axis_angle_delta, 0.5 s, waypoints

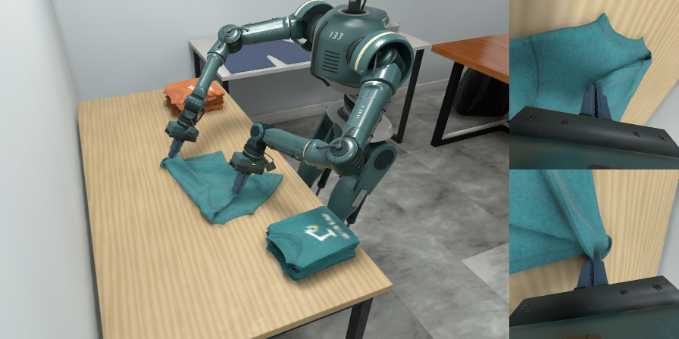R 640 -142 811, 50 9 -86, 85 18 50, 3. L 482 141 811, 46 8 -89, 87 14 46, 2. Base. Camera 792 1142 1619, -29 -77 -57, -94 35 0

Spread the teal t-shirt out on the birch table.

right position: 0.0 0.0 0.1; rotation: -0.62 -0.20 0.76 0.1; gripper: 3.0
left position: 0.0 0.0 0.0; rotation: 0.01 -0.04 1.00 0.1; gripper: 3.0
base: 0.0 0.0 0.0
